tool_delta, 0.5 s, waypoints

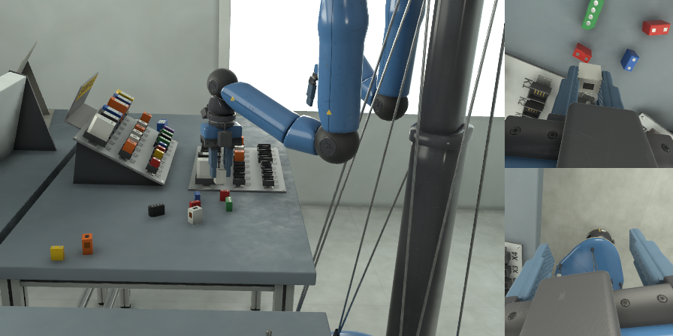R 252 445 1906, -9 98 18, 92 2 39, 94. L -63 517 1396, -1 100 -1, -95 -1 -30, 26. Base. Camera 588, 1 34 94, 100 -4 0

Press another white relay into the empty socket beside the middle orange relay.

R500500500 L385417497501499524474 B500500500
